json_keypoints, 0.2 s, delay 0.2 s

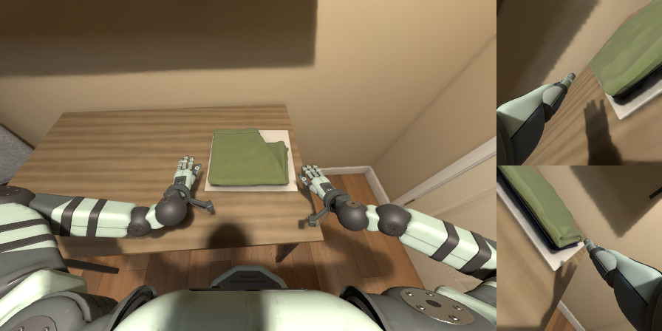R 415 -214 833, 27 4 -96, 95 17 27, 24, tips 46 87 62, 22 120 82, 4 127 89, -15 122 82. L 439 194 849, 34 5 -94, -93 -14 -34, 25, tips 47 -87 63, 22 -121 81, 3 -129 85, -14 -120 84. Base. Head 0 55. Camera 125 0 1404, 57 0 -82, 0 -100 0
{"right": {"points": [382.7, -218.7, 948.7, 394.5, -217.7, 827.3, 436.1, -210.2, 839.3], "thumb": [46.4, 86.9, 62.3], "index": [22.4, 120.4, 81.7], "middle": [3.7, 126.7, 88.6], "ring": [-14.9, 121.7, 82.1]}, "left": {"points": [398.7, 187.8, 961.6, 418.1, 190.4, 841.1, 460.3, 196.7, 856.5], "thumb": [46.9, -87.1, 62.8], "index": [22.4, -121.2, 80.9], "middle": [3.5, -128.9, 85.1], "ring": [-14.3, -120.0, 84.3]}, "base": [0.0, 0.0, 0.000], "head": [0.002, 0.960]}

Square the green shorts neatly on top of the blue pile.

{"right": {"points": [382.7, -218.6, 948.7, 394.4, -217.6, 827.3, 436.1, -210.0, 839.4], "thumb": [46.5, 87.0, 62.2], "index": [22.4, 120.4, 81.8], "middle": [3.7, 129.7, 84.5], "ring": [-14.9, 121.7, 82.3]}, "left": {"points": [403.3, 207.0, 961.7, 423.7, 211.3, 841.5, 465.1, 218.8, 857.1], "thumb": [46.5, -86.6, 63.1], "index": [22.4, -122.4, 79.9], "middle": [3.4, -129.0, 84.8], "ring": [-14.7, -122.5, 81.1]}, "base": [0.0, 0.2, 0.000]}
